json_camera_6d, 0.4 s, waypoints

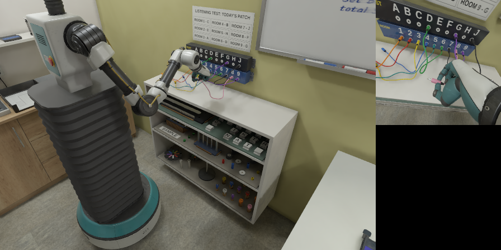R 57 -246 1306, -18 59 79, 83 -34 44, 0, tips 17 35 106, 19 55 108, 6 45 63, -10 42 56, -22 42 51. Base. Camera 1549, -3 -81 -58
{"arm": {"position": [0.057, -0.246, 1.306], "rotation": [-0.528, -0.732, 0.431, 0.831, -0.339, 0.442], "gripper": 0.000, "thumb": [0.017, 0.035, 0.106], "index": [0.019, 0.055, 0.108], "middle": [0.006, 0.045, 0.063], "ring": [-0.010, 0.042, 0.056], "little": [-0.022, 0.042, 0.051]}, "base": [0.000, 0.000, 0.000]}

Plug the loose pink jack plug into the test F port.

{"arm": {"position": [0.075, -0.289, 1.315], "rotation": [-0.098, -0.877, 0.470, 0.991, -0.042, 0.128], "gripper": 0.000, "thumb": [0.020, 0.054, 0.094], "index": [0.023, 0.038, 0.095], "middle": [0.006, 0.044, 0.064], "ring": [-0.010, 0.042, 0.056], "little": [-0.021, 0.042, 0.051]}, "base": [0.000, 0.000, 0.000]}
